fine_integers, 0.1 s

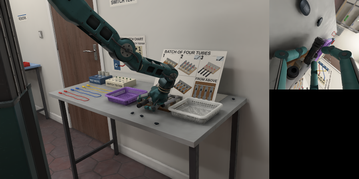R 428 272 46, -50 72 -48, -27 40 88, 44, tips 0 -30 152, 26 15 152, -26 15 153. Base. Camera 183 -819 458, 17 94 -29, 98 -20 -8
42789,27195,4634,7347,-23598,-13933,4436,0,-3036,15225,2646,1528,15245,-2643,1526,15277,0,0,0

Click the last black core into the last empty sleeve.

43175,26347,5103,7528,-23716,-13720,4470,0,-2983,15244,2603,1526,15225,-2618,1534,15240,10,0,-2
